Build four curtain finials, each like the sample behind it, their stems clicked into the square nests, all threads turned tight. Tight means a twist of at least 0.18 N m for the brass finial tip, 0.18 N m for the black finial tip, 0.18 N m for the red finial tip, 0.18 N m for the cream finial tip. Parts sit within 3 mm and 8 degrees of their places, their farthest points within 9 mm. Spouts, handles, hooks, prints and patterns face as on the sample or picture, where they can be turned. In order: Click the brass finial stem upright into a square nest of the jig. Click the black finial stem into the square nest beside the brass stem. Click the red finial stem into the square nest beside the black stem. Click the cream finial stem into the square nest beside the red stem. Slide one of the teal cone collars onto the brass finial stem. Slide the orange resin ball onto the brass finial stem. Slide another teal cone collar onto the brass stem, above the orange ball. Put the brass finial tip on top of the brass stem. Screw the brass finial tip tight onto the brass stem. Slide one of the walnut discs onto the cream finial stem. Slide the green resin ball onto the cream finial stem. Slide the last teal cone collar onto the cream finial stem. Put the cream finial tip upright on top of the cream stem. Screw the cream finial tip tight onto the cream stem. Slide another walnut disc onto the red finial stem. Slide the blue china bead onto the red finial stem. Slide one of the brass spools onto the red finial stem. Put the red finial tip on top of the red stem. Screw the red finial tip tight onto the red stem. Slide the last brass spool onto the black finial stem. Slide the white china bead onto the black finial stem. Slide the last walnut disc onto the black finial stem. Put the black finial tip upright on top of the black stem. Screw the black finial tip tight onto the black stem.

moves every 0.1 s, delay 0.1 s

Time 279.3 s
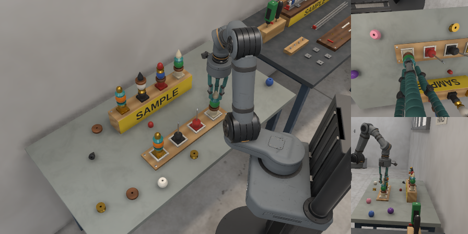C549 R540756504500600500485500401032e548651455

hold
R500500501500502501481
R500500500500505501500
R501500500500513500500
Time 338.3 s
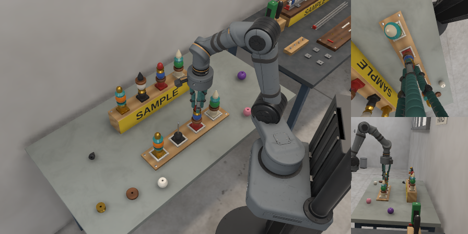C549 R520755486500600500575500434025e562648461

R499500500500554499500
R499500500500553500500
R499500500500554500500
R499500500500550500500
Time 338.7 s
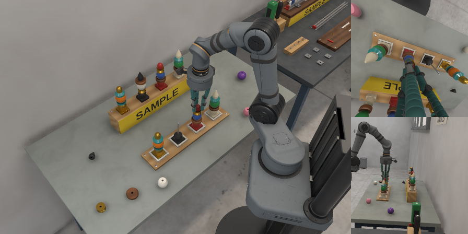C549 R520755486500600500504500400025e561648460

R499500500500531500500
hold
hold
R499500500500500500500
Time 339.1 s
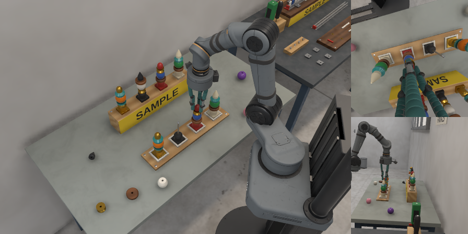C549 R520755486500600500466500406025e561648459

hold
R499500500500498500510
R499500500500487500506
R500500500500475500500
R501500500500462500500
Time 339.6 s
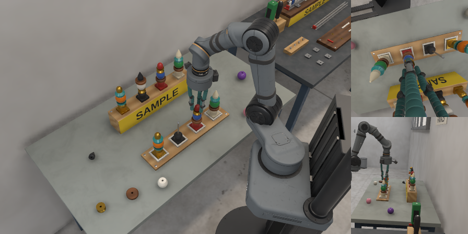C549 R520755486500600500479500402031e561648460

R501500500500452500500
R500500500500448500500
R500500500500446500500
R500500500500446500500
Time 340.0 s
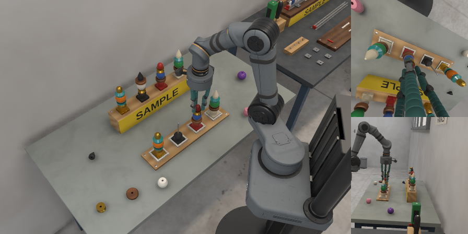C549 R520755486500600500549500413031e561648461

R500500500500447501500e505503505
R500500500499446501500
R501500500499446500500
R500500500500447500500
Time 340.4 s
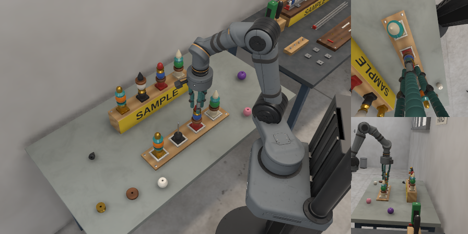C549 R520755486500600500594500466031e563649462

R500500500500446500500
R500500500500446500500
R500500501500447501500
R500500500500446501500
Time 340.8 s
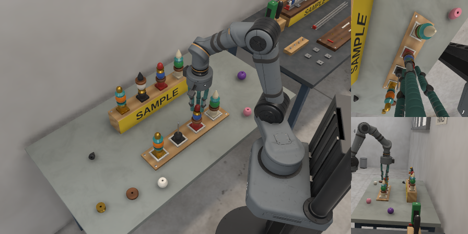C549 R520755486500600500584500554031e563650463

R500500500500446500500
R500500500500446500500
R500500500500447500500
R500500500500447500500
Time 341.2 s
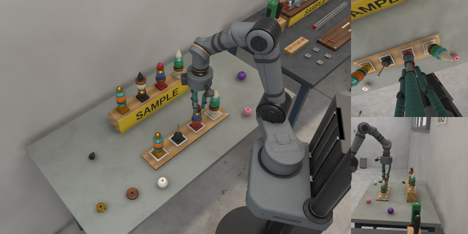C549 R520755486500600500519500598031e564650463

R500500500500447500500
R500500500500446500500
R500500500500446500500
R500500500500447500500
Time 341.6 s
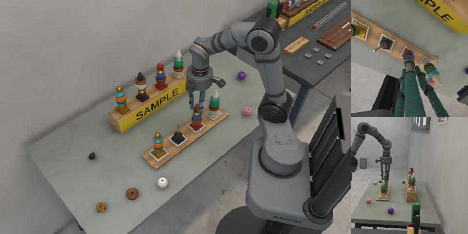C549 R520755486500600500442500581031e564650463

R500500500500447500500
R500500500500447500500
R500500500500446501500
R500500500500446501500
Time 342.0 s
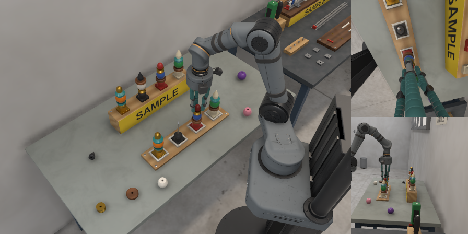C549 R520755486500600500401500514031e565651464

R500500500500450500500e503503502
R500500500500469500500
R501500500500489500500
hold
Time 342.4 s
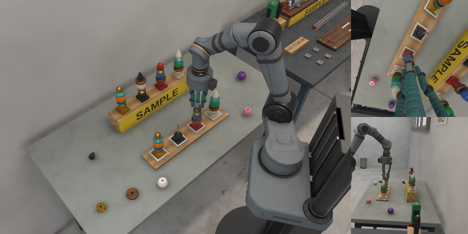C549 R520755486500600500410500457031e565651464

hold
R500500500500513500490
R500500500500527500500
R500500500500539500500
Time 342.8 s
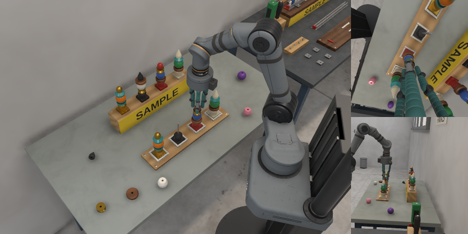C549 R520755486500600500405500469028e565651464

R500500500500548500500
R499500500500553500500
R499500500500554500494
R499500500500553500500
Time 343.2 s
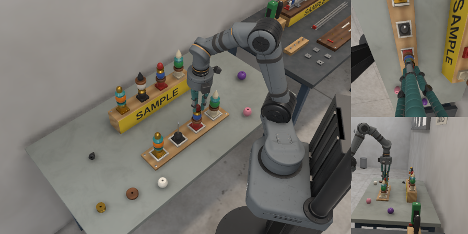C549 R520755486500600500408500540025e565651464

R499500500500553500500
R499500500500553500500
R499500500499553500500
R500500500499554500500e500501502
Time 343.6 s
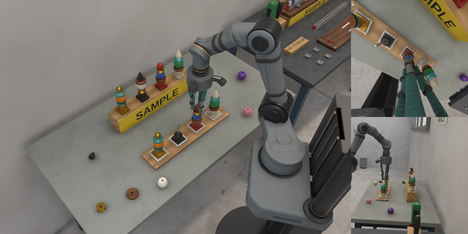C549 R520755486500600500466500594025e564650463

R500500500500554500500
R500500500500554500500
R499500500500553500500
R499500500500553500500
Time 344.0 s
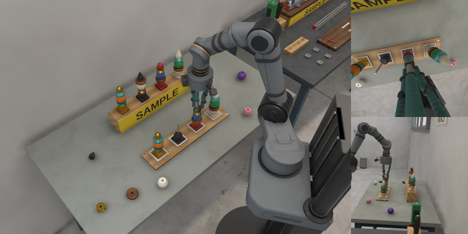C549 R520755486500600500536500593025e564650463

R500500500499553500500
R500500500499554500500
R500500500500554500500
R499500500500553499500e500501500
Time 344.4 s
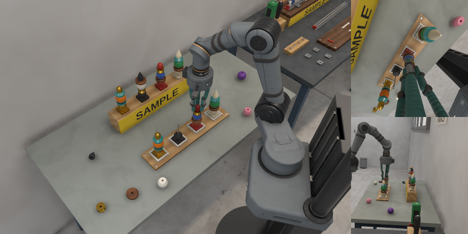C549 R520755486500600500596500529025e563649462

R499500500500554499500
R500500500500553500500
R499500500500554500500
R499500500500554500500
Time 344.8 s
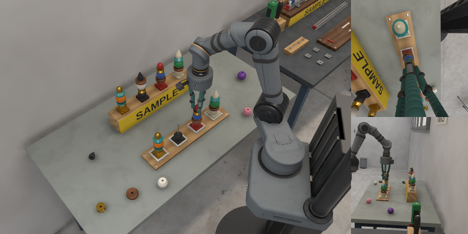C549 R520755486500600500587500451025e563649462

R499500500500554500500
R499500500500553500500
R499500500500553500500
R499500500500554500500
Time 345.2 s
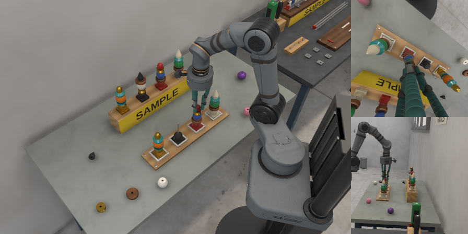C549 R520755486500600500524500403025e561648460

R499500500500550500500e499499499
R499500500500531500500
hold
hold
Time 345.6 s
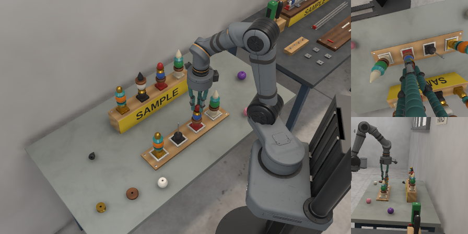C549 R520755486500600500467500406025e561648460

R499500500500500500500
hold
hold
R499500500500487500510
R499500500500474500506
